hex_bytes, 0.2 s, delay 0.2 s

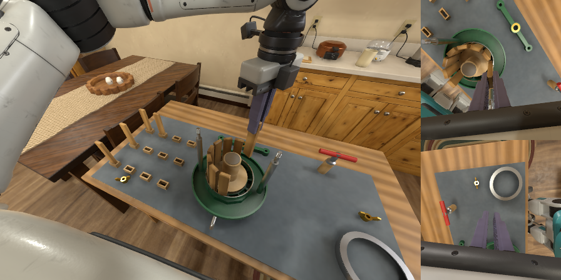R 406 207 118, 0 100 0, -61 0 -79, 12. L 118 251 293, 0 100 0, 80 0 60, 10. Base. Head 17 46. Camera 520, 0 72 70, 100 0 0

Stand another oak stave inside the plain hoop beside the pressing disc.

800800800800800800E8B8057F98FE800800800FFE800800800800800
